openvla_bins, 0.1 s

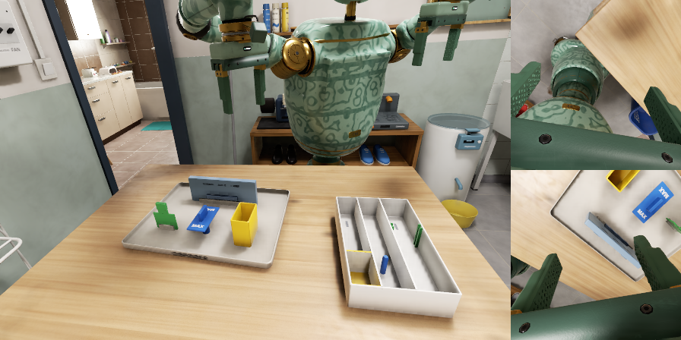R -23 -142 581, 8 89 45, -76 34 -55, 77. L 449 -283 690, 7 89 45, -89 26 -37, 110. Base. Camera 424, -7 -89 -45

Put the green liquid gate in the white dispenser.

113 139 129 127 118 122 155 128 128 128 128 128 128 255 128 128 128
